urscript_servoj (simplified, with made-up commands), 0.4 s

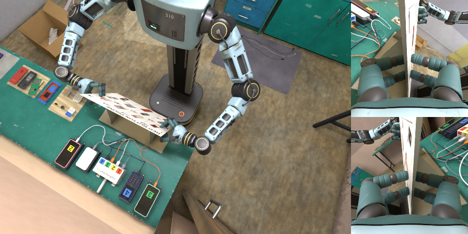R joints 32 54 -44 85 136 -69 27, 472 -159 954, 0 96 -28, 86 -15 -49, 0, tips 19 -7 108, 19 7 108, -19 7 108, -19 -6 108. L joints 30 50 -38 82 131 -74 30, 476 158 955, -3 -96 -28, -86 -12 49, 0, tips 19 8 107, 19 -6 108, -19 -7 108, -19 7 108. Torso joints 729. Base. Camera 650 332 1774, -29 -15 -95, -46 89 -1
right: servoj([0.5514, 0.9500, -0.7738, 1.4800, 2.3789, -1.1981, 0.4771])
right: rq_move(255)
right: set_thumb([0.019, -0.007, 0.108])
right: set_index([0.019, 0.007, 0.108])
right: set_middle([-0.019, 0.007, 0.108])
right: set_ring([-0.019, -0.006, 0.108])
left: servoj([0.5167, 0.8658, -0.6597, 1.4282, 2.2829, -1.2905, 0.5155])
left: rq_move(255)
left: set_thumb([0.019, 0.008, 0.107])
left: set_index([0.019, -0.006, 0.108])
left: set_middle([-0.019, -0.007, 0.108])
left: set_ring([-0.019, 0.007, 0.108])
set_torso([0.729])
set_base([0.000, 0.000, 0.0000])

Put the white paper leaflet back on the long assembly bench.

right: servoj([0.5780, 0.9230, -0.7777, 1.4388, 2.3662, -1.2118, 0.4842])
right: rq_move(254)
right: set_thumb([0.019, 0.000, 0.102])
right: set_index([0.019, -0.002, 0.101])
right: set_middle([-0.019, -0.002, 0.100])
right: set_ring([-0.019, 0.000, 0.104])
left: servoj([0.5478, 0.8412, -0.6660, 1.3868, 2.2685, -1.3041, 0.5181])
left: rq_move(254)
left: set_thumb([0.019, 0.004, 0.105])
left: set_index([0.019, 0.001, 0.101])
left: set_middle([-0.019, 0.002, 0.100])
left: set_ring([-0.019, -0.002, 0.102])
set_base([0.000, 0.000, -0.0001])
